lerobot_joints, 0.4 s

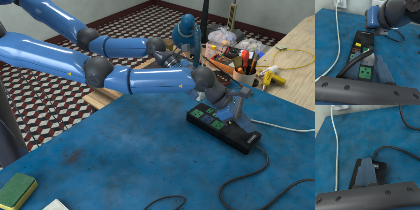R joints 16 70 29 -5 -52 -164, 880 -466 330, 69 -27 -67, -47 -88 -13, 0. L joints -36 63 42 18 -43 161, 745 -317 368, 59 -68 -44, -76 -65 0, 34. Torso joints 589. Camera 517 -1076 928, 9 78 -62, 99 -11 1
{"right_j1.pos": 16.4, "right_j2.pos": 70.4, "right_j3.pos": 28.9, "right_j4.pos": -4.8, "right_j5.pos": -51.7, "right_j6.pos": -163.8, "right_grip.pos": 0, "left_j1.pos": -35.6, "left_j2.pos": 62.7, "left_j3.pos": 42.4, "left_j4.pos": 17.9, "left_j5.pos": -43.4, "left_j6.pos": 160.8, "left_grip.pos": 36, "t1.pos": 589.2}

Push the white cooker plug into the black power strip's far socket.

{"right_j1.pos": 16.4, "right_j2.pos": 70.2, "right_j3.pos": 30.9, "right_j4.pos": -4.7, "right_j5.pos": -53.5, "right_j6.pos": -164.0, "right_grip.pos": 0, "left_j1.pos": -35.6, "left_j2.pos": 63.2, "left_j3.pos": 43.1, "left_j4.pos": 17.5, "left_j5.pos": -44.5, "left_j6.pos": 161.2, "left_grip.pos": 0, "t1.pos": 559.0}
